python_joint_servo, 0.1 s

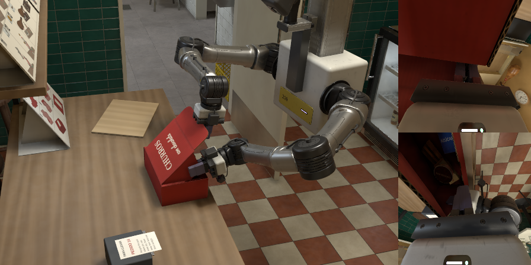R joints 101 11 -91 96 93 -90 2, 489 44 190, 14 -2 -99, -98 12 -14, 0. L joints 95 37 -119 121 -3 -75 113, 579 127 119, 97 -11 -22, 11 99 -1, 4. Torso joints 306. Base. Camera 1130 1274 1022, -38 -77 -51, -90 44 2
right.servo_j([1.767, 0.192, -1.590, 1.678, 1.622, -1.575, 0.035])
right.gripper.move(0.000)
left.servo_j([1.652, 0.645, -2.070, 2.108, -0.054, -1.305, 1.966])
left.gripper.move(0.004)
torso.move(0.306)
base.move(0.000, 0.000, 0.000)

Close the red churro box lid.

right.servo_j([1.758, 0.191, -1.596, 1.679, 1.613, -1.569, 0.044])
left.servo_j([1.651, 0.654, -2.068, 2.138, -0.056, -1.327, 1.962])
left.gripper.move(0.019)
